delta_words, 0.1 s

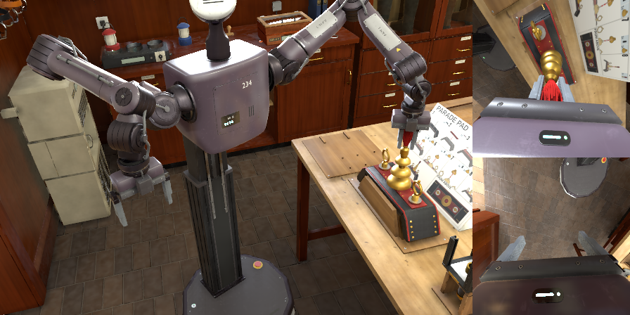R -266 653 753, 0 100 0, 81 0 59, 110. L 509 786 1158, 0 100 -1, 96 0 -26, 28. Base. Camera 1061, -4 57 82, 100 7 0

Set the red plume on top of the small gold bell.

R right 0 L down 2 near 1 cw 26 close 28 B500500500
